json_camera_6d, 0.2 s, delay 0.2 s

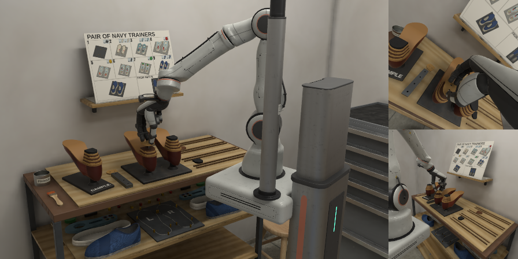R -188 37 1734, 0 95 30, -58 -24 78, 30, tips 21 45 176, 33 96 178, 9 99 179, -14 60 80, -31 59 72. Base. Camera 717, 0 -96 -29
{"arm": {"position": [-0.188, 0.037, 1.734], "rotation": [-0.813, 0.172, -0.557, -0.583, -0.244, 0.775], "gripper": 0.030, "thumb": [0.021, 0.045, 0.176], "index": [0.033, 0.096, 0.178], "middle": [0.009, 0.099, 0.179], "ring": [-0.014, 0.060, 0.080], "little": [-0.031, 0.059, 0.072]}, "base": [0.000, 0.000, 0.000]}

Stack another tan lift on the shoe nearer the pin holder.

{"arm": {"position": [-0.188, 0.041, 1.735], "rotation": [-0.812, 0.172, -0.557, -0.583, -0.245, 0.774], "gripper": 0.015, "thumb": [0.023, 0.057, 0.173], "index": [0.033, 0.091, 0.177], "middle": [0.008, 0.092, 0.176], "ring": [-0.014, 0.060, 0.080], "little": [-0.030, 0.059, 0.073]}, "base": [0.000, 0.000, 0.000]}
